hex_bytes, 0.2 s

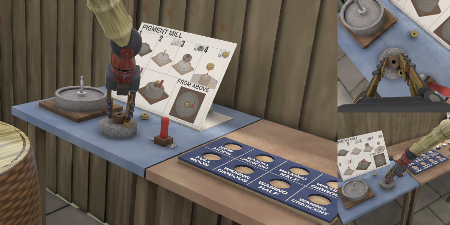R -108 481 1348, -7 86 51, 99 0 14, 39. Base. Camera 545, 3 33 94, 100 -8 0

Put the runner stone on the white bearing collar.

9307A87468177FC7ECC65800800800
